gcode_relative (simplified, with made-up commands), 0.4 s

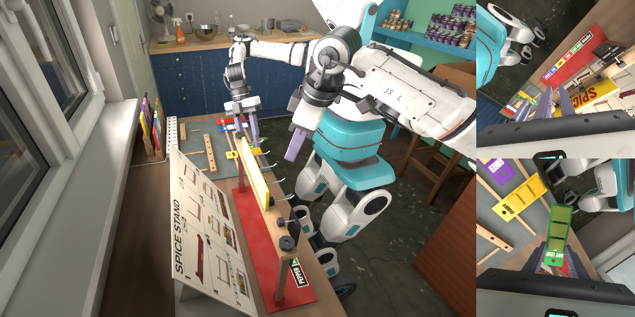R 376 -51 142, -8 41 -91, -68 65 35, 49. L 362 252 307, 7 -28 -96, 65 74 -17, 17. Base. Camera 605 701 664, -19 -78 -60, -97 26 -3

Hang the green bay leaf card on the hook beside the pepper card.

T1 G91 G1 X-16.1 Y31.9 Z55.5 A13.2 B-12.6 C20.4 S46.7
T2 G91 G1 X-5.4 Y-90.2 Z9.9 A-9.1 B11.1 C25.2 S17.2
